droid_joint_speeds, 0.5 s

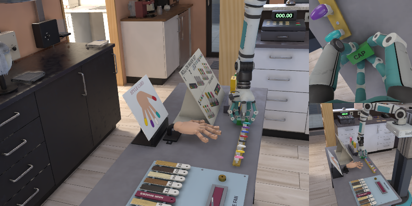R joints 28 74 99 32 22 14, 433 -144 20, -7 26 -96, 27 -92 -27, 24, tips 0 -20 146, 33 -10 146, 11 16 146, -11 16 146, -30 -10 146. Torso joints 949. Base. Camera 136 1229 725, 44 -80 -40, -89 -46 -6

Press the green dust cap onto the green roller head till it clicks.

[0.03, -0.16, 0.03, -0.20, 0.23, 0.00, 0.97, 0.000, 0.010, -0.006, -0.015, 0.005, -0.010, -0.003, -0.012, -0.006, 0.003, -0.012, -0.006, 0.014, 0.004, -0.009, 0.000, 0.000, 0.000, 0.000]
